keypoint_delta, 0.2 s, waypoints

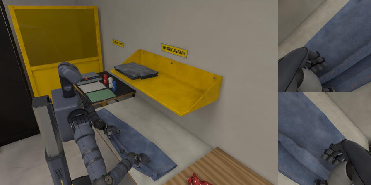R 26 1051 909, 8 99 10, 60 -12 79, 48, tips 15 15 125, 21 78 125, 4 79 125, -13 79 122, -28 81 109. L -208 1052 1203, 11 99 7, -84 13 -52, 48, tips 15 -16 124, 21 -78 126, 4 -78 126, -13 -79 122, -27 -81 109. Base. Camera 1832, 0 45 89, 100 -1 0

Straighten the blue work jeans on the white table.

R500506500503499504497501496t500500500i500500500m500500500r500500500l500500500 L500506500496501498504499502t500500500i500500500m500500500r500500500l500500499 B500500500
